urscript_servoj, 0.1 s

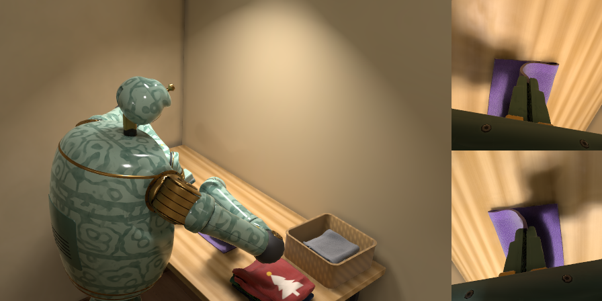R joints 60 28 -79 125 79 -124 39, 405 -75 76, 38 1 -92, -92 0 -38, 3. L joints 92 46 -114 132 68 -88 32, 411 174 76, 41 0 -91, 91 -3 41, 3. Torso joints 319. Base. Camera -548 -1109 1041, 60 68 -42, 76 -64 6
servoj([1.0521, 0.4892, -1.3798, 2.1775, 1.3776, -2.1717, 0.6855]) # right
rq_move(249) # right
servoj([1.6091, 0.7989, -1.9879, 2.3089, 1.1946, -1.5402, 0.5638]) # left
rq_move(249) # left
set_torso([0.319])
set_base([0.000, 0.000, 0.0000])

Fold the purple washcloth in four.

servoj([0.9987, 0.4943, -1.4213, 2.1928, 1.2648, -2.1495, 0.6923]) # right
rq_move(255) # right
servoj([1.5432, 0.7946, -2.0130, 2.3190, 1.0862, -1.5544, 0.6201]) # left
rq_move(254) # left
set_base([0.000, 0.000, 0.0002])
